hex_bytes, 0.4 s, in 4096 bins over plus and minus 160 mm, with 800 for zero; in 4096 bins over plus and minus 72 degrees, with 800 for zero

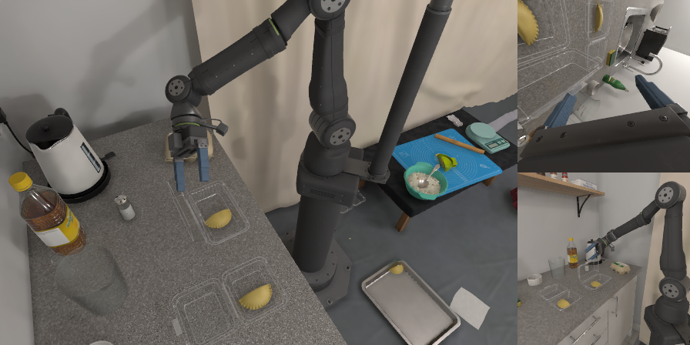R -162 611 511, 12 51 -85, 61 -72 -34, 110. Camera 818, 0 75 66, 100 1 0

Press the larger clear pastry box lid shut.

BE986382D9877F47FB000
